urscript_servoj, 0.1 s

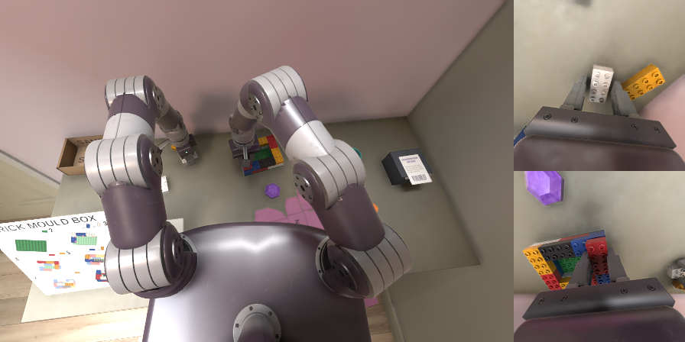R joints -31 61 4 89 0 26 14, 446 42 69, 0 0 -100, -29 96 0, 30. L joints 11 56 29 72 1 23 -75, 488 270 20, 0 -1 -100, 89 45 0, 46. Torso joints 789. Base. Head 0 63. Camera 8 2 844, 45 0 -89, 0 -100 0
servoj([-0.5405, 1.0710, 0.0704, 1.5490, -0.0003, 0.4527, 0.2430]) # right
rq_move(173) # right
servoj([0.1890, 0.9822, 0.4975, 1.2553, 0.0157, 0.4015, -1.3098]) # left
rq_move(130) # left
set_torso([0.789])
set_base([0.000, 0.000, 0.0000])
set_head([-0.0014, 1.0986])

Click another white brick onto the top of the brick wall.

servoj([-0.5412, 1.0792, 0.0719, 1.5422, -0.0006, 0.4492, 0.2437]) # right
rq_move(255) # right
servoj([0.1862, 0.9852, 0.4977, 1.2528, 0.0056, 0.3992, -1.2934]) # left
set_base([0.000, 0.000, 0.0004])
